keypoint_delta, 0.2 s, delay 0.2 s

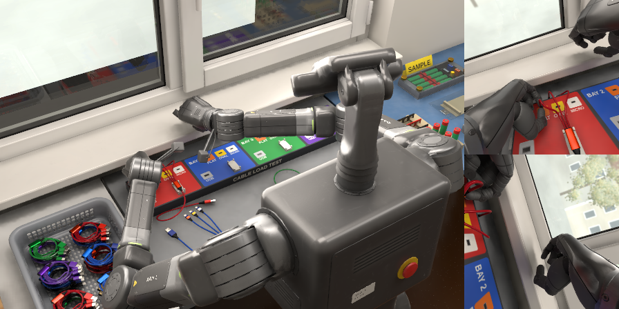R -110 1055 1315, -7 76 65, -86 -38 35, 5, tips 17 32 107, 18 62 108, 7 43 74, -10 40 66, -21 39 59. L -205 1124 1171, 22 92 33, 60 14 -79, 0, tips 16 -38 106, 19 -54 109, 6 -45 63, -10 -43 56, -22 -42 51. Base. Camera 1160, 0 67 75, 100 0 0

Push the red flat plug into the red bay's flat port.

R500500500496498502503501499t500500500i499500500m500500500r500500500l500500500 L500509499500500498500500498t507473478i506527475m500500500r500500500l500500500 B500500500
